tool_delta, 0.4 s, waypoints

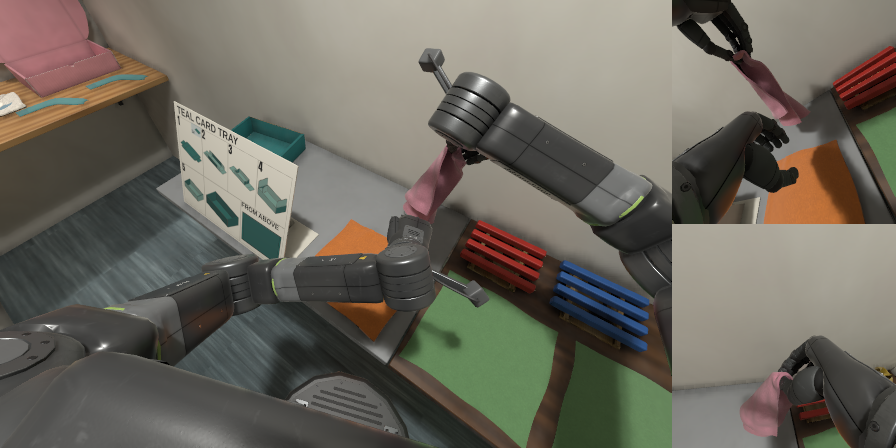R 234 340 455, -8 90 43, 90 -13 42, 0, tips 11 46 121, 17 59 126, 3 59 126, -13 52 122, -28 54 110. L 150 489 307, 3 96 28, -38 27 -88, 40, tips 15 -19 124, 21 -74 125, 4 -75 125, -13 -75 121, -27 -76 109. Base. Head 14 52. Camera 1442, 0 79 61, 100 0 0

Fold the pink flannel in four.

R500500500500500500501t508523488i502480492m502489495r500500500l500500500 L500500500500500500499t500500500i500500500m500500500r500500500l500500500 B500500500
